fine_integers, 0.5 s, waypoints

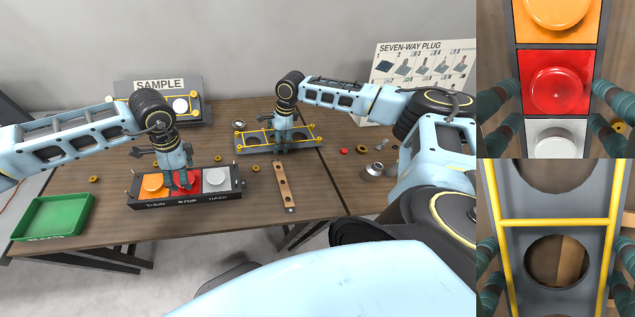R 486 -358 24, 0 1 -100, 96 -29 0, 97, tips 18 -56 132, 19 57 132, -19 58 132, -19 -56 132. L 426 4 96, 0 0 -100, 95 -30 0, 62, tips 18 39 131, 19 -39 131, -19 -39 131, -19 39 131. Base. Camera 121 -32 529, 54 -24 -80, -41 -91 0
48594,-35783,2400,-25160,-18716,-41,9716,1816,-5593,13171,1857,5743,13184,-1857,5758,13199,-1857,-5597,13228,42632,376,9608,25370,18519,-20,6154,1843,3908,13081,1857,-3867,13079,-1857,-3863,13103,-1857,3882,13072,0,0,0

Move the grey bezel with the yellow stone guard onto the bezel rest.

48632,-35745,4517,-25301,-18637,63,11078,1816,-6183,13164,1857,6153,13185,-1857,6172,13195,-1857,-6096,13190,42724,376,6726,25369,18568,-108,5939,1843,3618,13081,1857,-3585,13079,-1857,-3581,13103,-1857,3597,13073,3,-18,1
